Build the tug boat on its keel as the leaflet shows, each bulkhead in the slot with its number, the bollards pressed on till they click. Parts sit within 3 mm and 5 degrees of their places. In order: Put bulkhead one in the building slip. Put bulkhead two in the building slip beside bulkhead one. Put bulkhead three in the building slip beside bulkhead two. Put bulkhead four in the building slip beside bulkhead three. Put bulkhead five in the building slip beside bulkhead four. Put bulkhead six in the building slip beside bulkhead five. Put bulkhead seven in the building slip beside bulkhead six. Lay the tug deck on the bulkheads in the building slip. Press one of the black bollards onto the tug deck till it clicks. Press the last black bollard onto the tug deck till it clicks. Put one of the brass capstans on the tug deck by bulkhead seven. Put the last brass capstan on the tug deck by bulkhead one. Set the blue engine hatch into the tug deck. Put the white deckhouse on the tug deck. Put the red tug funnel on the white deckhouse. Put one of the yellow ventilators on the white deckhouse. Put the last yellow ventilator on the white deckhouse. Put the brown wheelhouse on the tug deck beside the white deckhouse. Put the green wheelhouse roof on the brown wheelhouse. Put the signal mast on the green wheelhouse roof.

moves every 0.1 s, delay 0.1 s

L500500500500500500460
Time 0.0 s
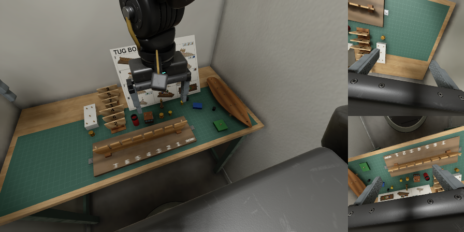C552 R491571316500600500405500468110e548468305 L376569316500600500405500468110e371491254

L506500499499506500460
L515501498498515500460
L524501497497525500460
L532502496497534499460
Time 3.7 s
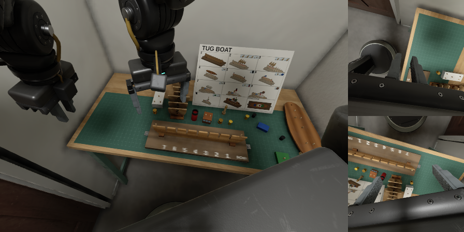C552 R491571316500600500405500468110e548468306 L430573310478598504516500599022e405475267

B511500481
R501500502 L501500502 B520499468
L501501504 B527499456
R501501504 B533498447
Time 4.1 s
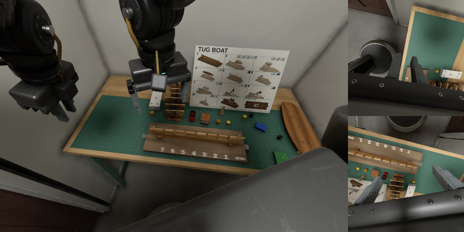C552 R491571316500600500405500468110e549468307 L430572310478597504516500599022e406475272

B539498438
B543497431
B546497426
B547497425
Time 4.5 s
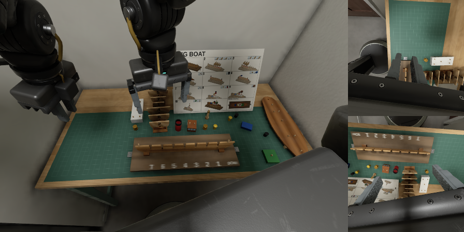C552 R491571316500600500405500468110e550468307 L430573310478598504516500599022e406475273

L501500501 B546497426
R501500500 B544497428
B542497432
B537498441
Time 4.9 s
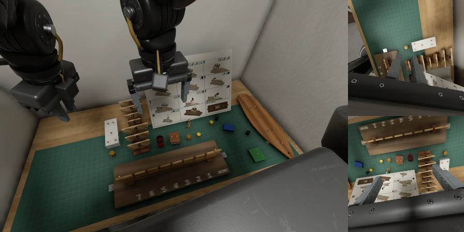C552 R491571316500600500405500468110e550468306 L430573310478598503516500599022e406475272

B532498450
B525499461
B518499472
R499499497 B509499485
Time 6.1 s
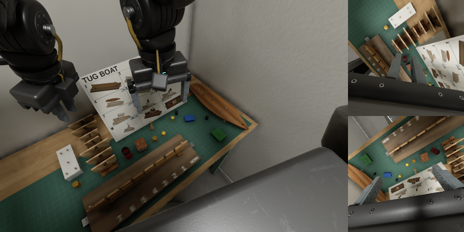C552 R491571316500600500405500468110e550468301 L430573310478597503516500599022e407475267

B452503438
R498499500 B462502450
L498501502 B473501465
B485501481
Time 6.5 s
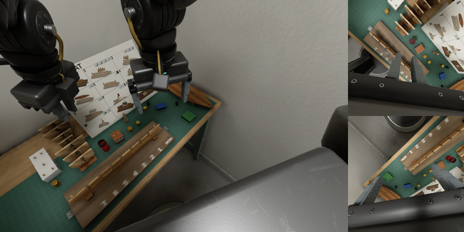C552 R491570316500600500405500468110e548468305 L430572310478597504516500599022e406475269

R496502503 L496502502
hold
hold
hold
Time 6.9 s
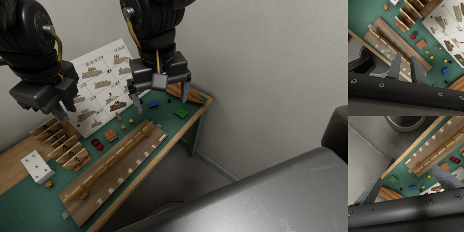C552 R491571316500600500405500468110e548468305 L430573310478598503516500599022e405475267

hold
L501499499
hold
hold
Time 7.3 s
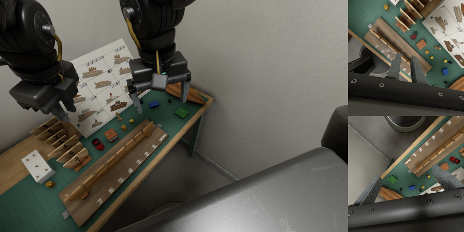C552 R491571316500600500405500468110e547468306 L430572310478597504516500599022e405475268

hold
hold
L492507501500508501500
L483515504501518502500
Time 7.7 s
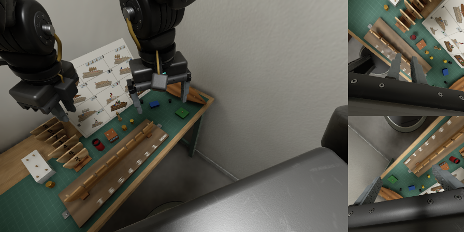C552 R491571316500600500405500468110e548468306 L430573310478597504517500598022e404476268

L473523507501527503500
L467528508501532503500
L465530508502535503500e458527502
L465531508503536503500e450534499
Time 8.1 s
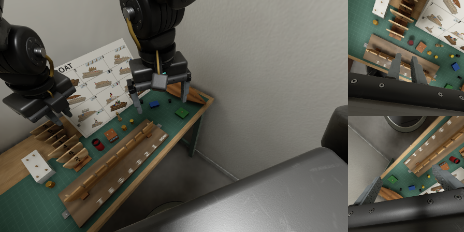C552 R491571316500600500405500468110e548468306 L418583313478596514555500583022e392483269

L465531508504536503500e444542494
L466531508504536503500e440550488
L465531508504536502500e439555478
L466531508504536501500
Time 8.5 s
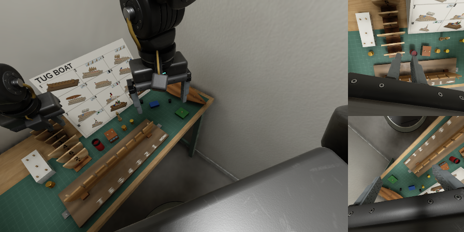C552 R491571316500600500405500468110e548468306 L404597316486595529590500543022e367504264

L467530507505536501500e451553463
L467531507505537501500e456555459
L467531506505537500500
L468530506505536499500
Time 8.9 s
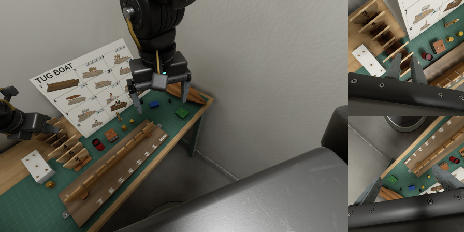C552 R491571316500600500405500468110e548468306 L390610320503593537600500491022e349525248

L469529506505534499500
L472528506504532498500
L480527504503523499500e494524494
L488526502502514499500
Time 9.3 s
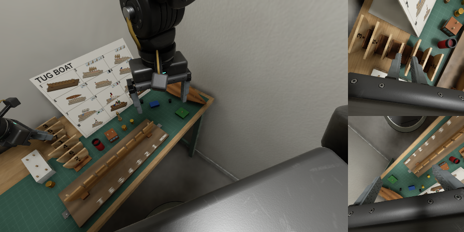C552 R491571316500600500405500468110e548468306 L377622322523590536584500446022e345537242

L496516501
L499506500
hold
hold
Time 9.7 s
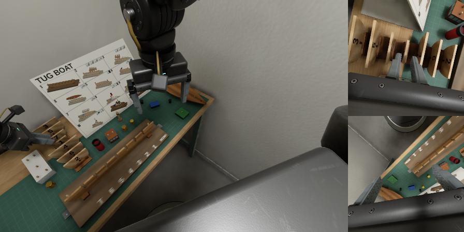C552 R491571316500600500405500468110e548468306 L375629322527590535580500440022e344540242

hold
hold
L500505500
L500512499
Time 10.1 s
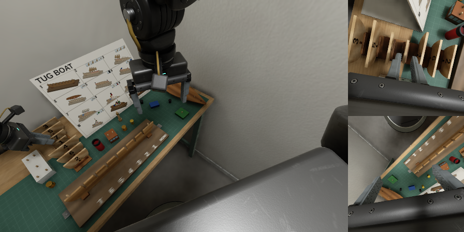C552 R491571316500600500405500468110e548468306 L375629322526590535580500440022e344541242

L500520499
L500523500
L501519500
L500511500
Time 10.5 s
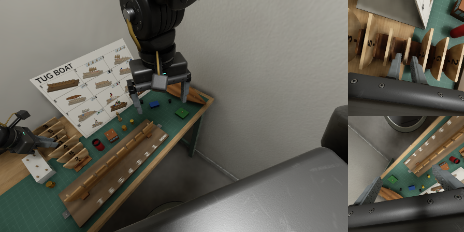C552 R491571316500600500405500468110e548468306 L375637322527590535580500440022e345545244

L500504500
hold
hold
L500500500500500500478
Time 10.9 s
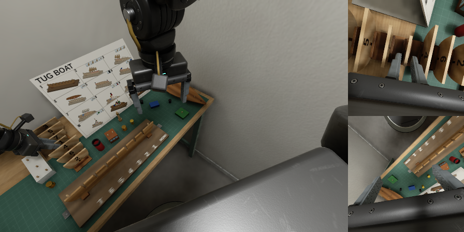C552 R491571316500600500405500468110e548468306 L375639322526590535580500440022e345546245

hold
hold
hold
hold
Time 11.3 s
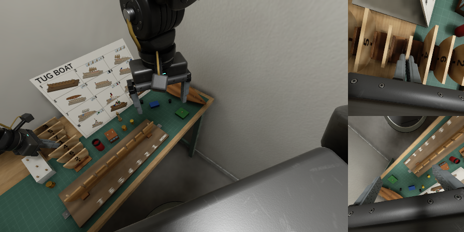C552 R491571316500600500405500468110e548468306 L375639322526590535580500440005e345546245

hold
L501484499
L501467499
L500453500
L502448501
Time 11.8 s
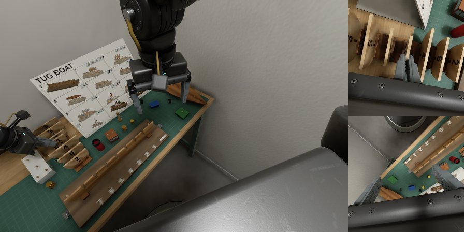C552 R491571316500600500405500468110e548468306 L375630322526590535580500440005e344540241

L507448501500503500500e503473496
L516452503500508500500e505471501
L534462506500518500500
L551477508499527500500
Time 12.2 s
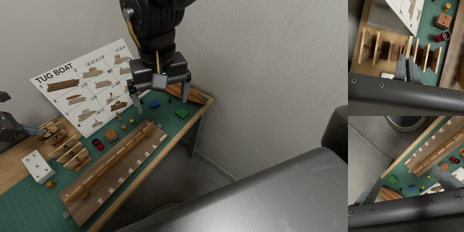C552 R491571316500600500405500468110e548468306 L380609323529590534575501434005e346529242

L563493510499532500500
L566504510500534500500
L567509510500535499500
L567510510500536499500e536496557
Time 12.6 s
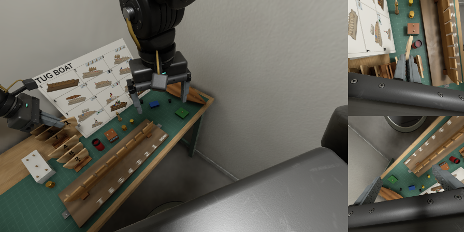C552 R491571316500600500405500468110e548468306 L406607326540590516536500407005e356526262

L567510509500536500500e543493557
L566509509500535500500
L566509509500534500500
L564509509500534500500
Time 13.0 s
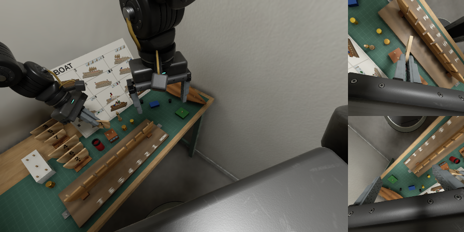C552 R491571316500600500405500468110e548468306 L434611330543590493484500401005e377524286

L562509509500534500500
L555510508500530500500
L538514506501521500500
L521518503501512499500
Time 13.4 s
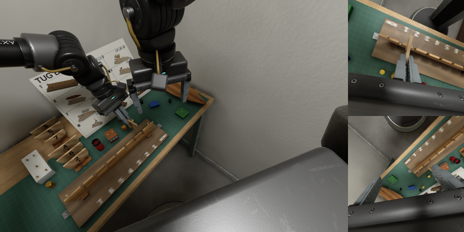C552 R491571316500600500405500468110e547468305 L459615334535590474441499419005e404525302

L507512501
L500505500500501500500
L499500500
hold
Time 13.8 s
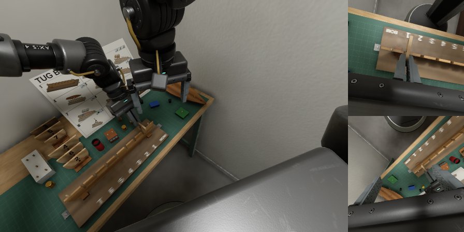C552 R491571316500600500405500468110e548468306 L463619334534590472436500423005e408527304

hold
hold
L499505500
L499510500501500499500
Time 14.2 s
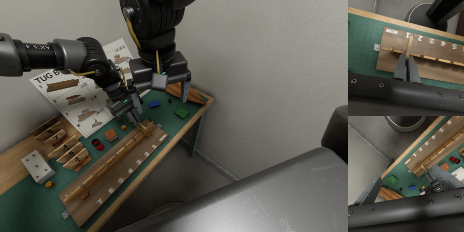C552 R491571316500600500405500468110e548468306 L463620334534590472436500423005e407527304

L500514500
L500515500
L500516500
L500516500
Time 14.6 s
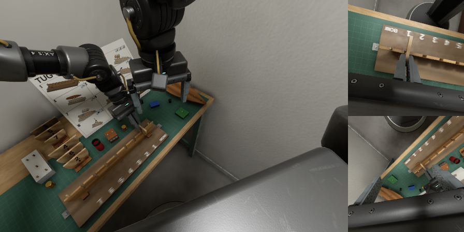C552 R491571316500600500405500468110e548468306 L463626334534590472436501423005e407532304

L500516500
L500515500
L501510500
hold
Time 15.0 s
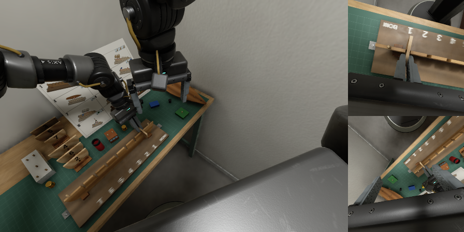C552 R491571316500600500405500468110e548468306 L463632334534590472436501423005e408536305

hold
L500500499500499500513
hold
L501499500500500500500
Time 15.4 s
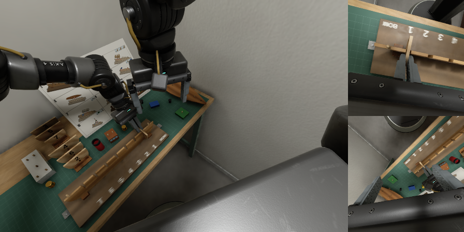C552 R491571316500600500405500468110e548468306 L462632334535590473436501423006e407536305

L501499500
L500499500
hold
hold
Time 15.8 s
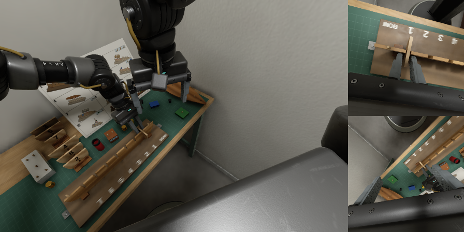C552 R491571316500600500405500468110e548468306 L463632334534590473436501423018e407536305

hold
L499486499500499500500
L497474497500497500504
L486476491500488500500
L473487485500479500500
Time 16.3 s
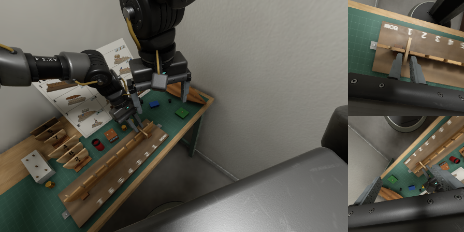C552 R491571316500600500405500468110e547468306 L461625333535590474439501421018e401531302

L460495479500470500500
L453499476499465500500
L451500474499463499500
L452500474500463499500e440506445
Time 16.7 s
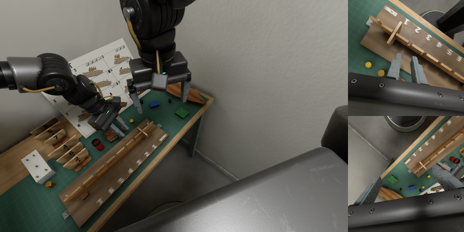C552 R491571316500600500405500468110e548468306 L445623325543590492481500402022e372533285

L452500475500463500500
L450500475499462500500
L449500475499463500500
L449501475499463500500
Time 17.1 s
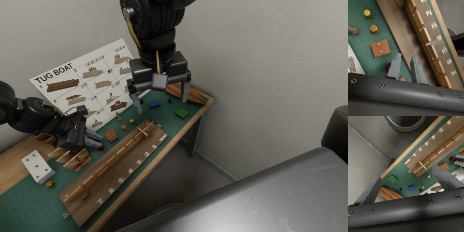C552 R491571316500600500405500468110e548468306 L423623314541590516536500407022e352536260

L451501475500465500500e476504443
L456502478500468501500e482504450
L470509485500478501500e489508467
L484516492499488500500
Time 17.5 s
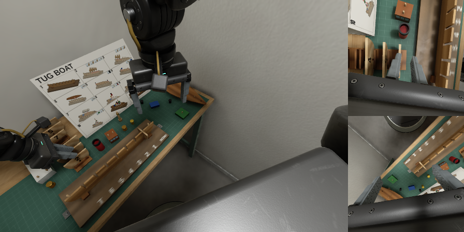C552 R491571316500600500405500468110e548468306 L403624305529590534576500435022e343539239

L493512497
hold
hold
hold
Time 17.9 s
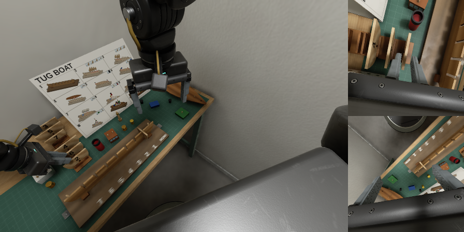C552 R491571316500600500405500468110e548468306 L400628303527590535580500440022e343541237

hold
hold
L500505501
L500511500500499500500
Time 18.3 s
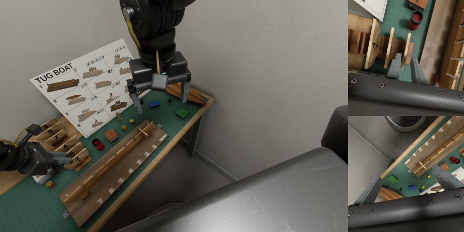C552 R491571316500600500405500468110e548468306 L400628303527590535580500439022e343541238

L500518499
L500520500
L500516500
L500510500
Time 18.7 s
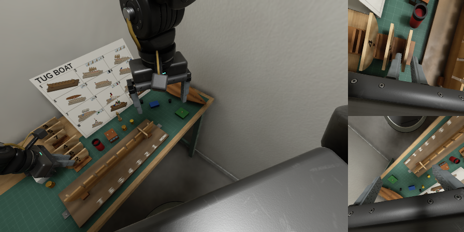C552 R491571316500600500405500468110e548468306 L400636303526590535580500440022e343546239

hold
hold
hold
L500500500500500500478
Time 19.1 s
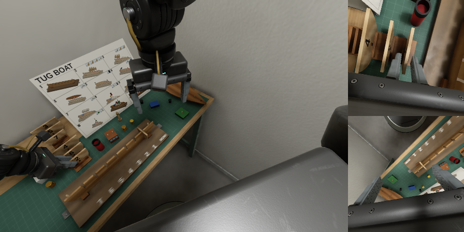C552 R491571316500600500405500468110e548468306 L400637303526590535580500440022e343547240

hold
hold
hold
hold
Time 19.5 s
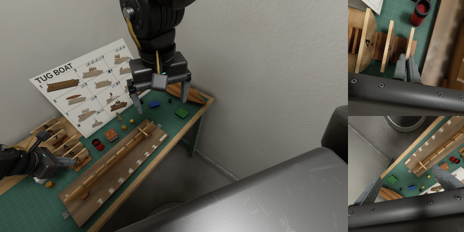C552 R491571316500600500405500468110e548468306 L400637303526590535580500440005e343547239

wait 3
L501484500
L503469501500502500500
L513463505500510500500e503475506
L525468510500519500500
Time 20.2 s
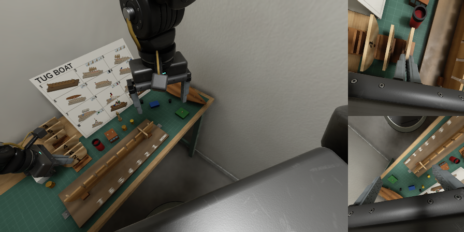C552 R491571316500600500405500468110e548468306 L401629304527590534578500438005e344541240

L537478515499529500500
L544487519499536500500
L546492520500538500500
L547492519501538500500e530486554
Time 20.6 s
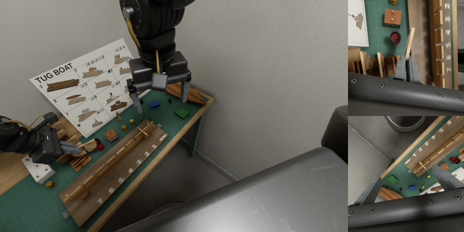C552 R491571316500600500405500468110e548468306 L417620310539590518544499410005e352534259

L546491518500538500500e537485555
L545491518500538500500e543486554
L545492518500538500500e549487552
L544492518500538500500e555485549
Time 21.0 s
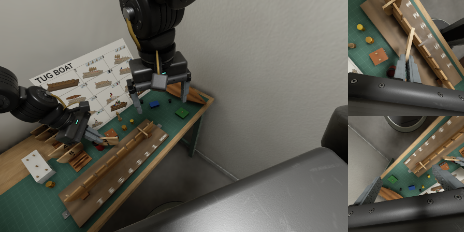C552 R491571316500600500405500468110e548468306 L437617318543590495489500401005e370528282

L541493517500536500500e559486544
L536495516500532500500e559489537
L525504511501522500500e543497525
L514512506501513500500
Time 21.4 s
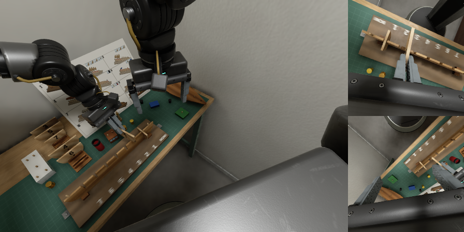C552 R491571316500600500405500468110e547468306 L453615325535590474442500418005e393524297

L504511502
hold
L499500500
L501499499500500500500
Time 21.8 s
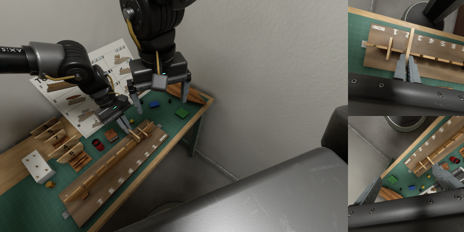C552 R491571316500600500405500468110e548468306 L455618326533590473436500423005e396525299

hold
L500500500
L499503500
L499509500
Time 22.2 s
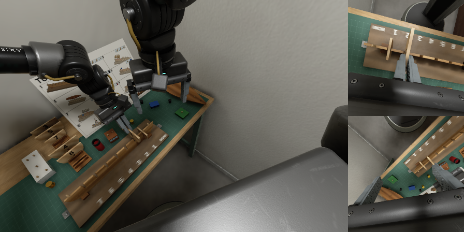C552 R491571316500600500405500468110e547468306 L455618326533590472436500423005e396526299

L500514500
L501516500
L500517500
L500517500
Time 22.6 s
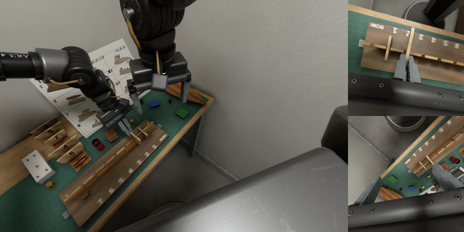C552 R491571316500600500405500468110e548468306 L455624326533590472436500423005e397530300

L500517500
L500517500
L500514500
hold
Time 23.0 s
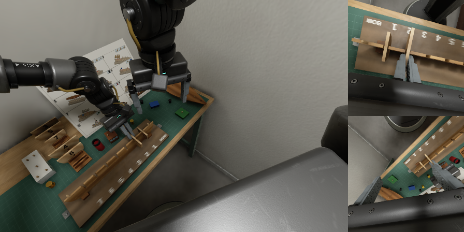C552 R491571316500600500405500468110e548468306 L455632326533590472436500423005e397535301

hold
hold
L501500500500500500513
hold
hold
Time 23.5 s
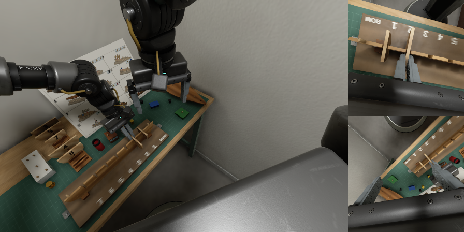C552 R491571316500600500405500468110e548468306 L455632326533590472436500423007e398535302

L500499499
hold
hold
L500500500
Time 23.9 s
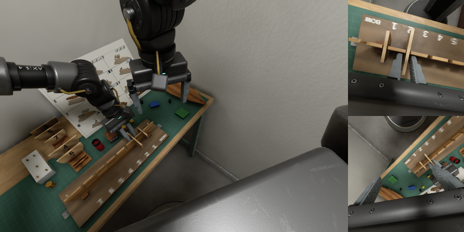C552 R491571316500600500405500468110e548468306 L455632326533590472436500423018e397535301

hold
hold
R508500508500508500500e511507511 L498486498500500500504
R518500516500518500500e523514524 L493473494
R528500525500528500500e532516526 L480469484501501500500
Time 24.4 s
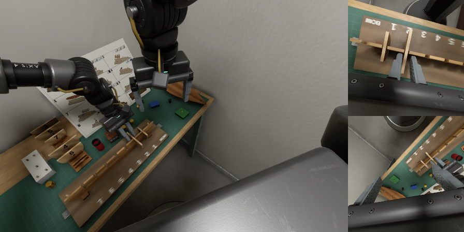C552 R494571320500600500402500480110e553470311 L454626325534590473436500423018e395531300

R534501531500533500500e535516524 L466472473
R535501533500536500500e537517520 L453473467501500499500
R533500531501535500500e533514514 L446475469501496499500
R527500526501529499500e526513511 L441483482501487499500
